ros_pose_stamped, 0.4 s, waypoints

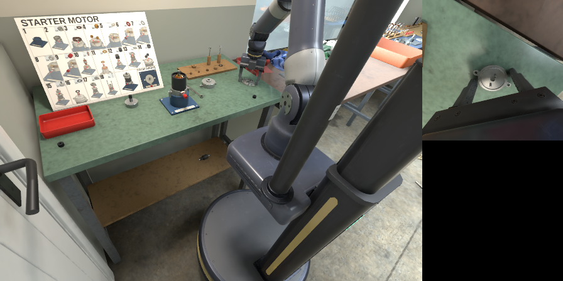R 479 -174 862, 0 0 -100, -70 -71 0, 76. Base. Camera -227 519 1353, 59 -43 -69, -51 -85 9
pose: {position: {x: 0.4791, y: -0.1739, z: 0.8620}, orientation: {x: -0.925, y: 0.380, z: 0.001, w: 0.000}}
gripper: {position: 0.0757}
base: {forward: 0.0000, left: 0.0000, turn_left: 0.000}

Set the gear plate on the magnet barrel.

pose: {position: {x: 0.4793, y: -0.1736, z: 0.8608}, orientation: {x: -0.924, y: 0.383, z: 0.000, w: 0.003}}
gripper: {position: 0.0559}
